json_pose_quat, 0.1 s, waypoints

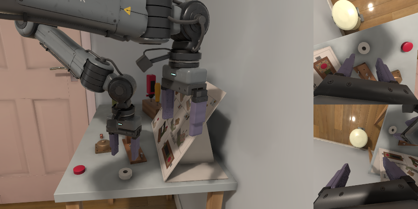R 253 -241 239, 0 0 -100, 0 100 0, 94. L 188 -52 75, 0 1 -100, -63 78 0, 60. Base. Camera -11 -576 414, 49 82 -31, 86 -51 2
{"right": {"position": [0.253, -0.241, 0.239], "rotation": [0.000, 0.000, 1.000, -0.001], "gripper": 0.094}, "left": {"position": [0.188, -0.052, 0.075], "rotation": [0.001, -0.335, 0.942, 0.003], "gripper": 0.060}, "base": [0.000, 0.000, 0.000]}

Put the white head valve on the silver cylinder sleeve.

{"right": {"position": [0.253, -0.240, 0.239], "rotation": [0.000, 0.000, 1.000, 0.000]}, "left": {"position": [0.181, -0.069, 0.057], "rotation": [-0.003, -0.335, 0.942, -0.001]}}
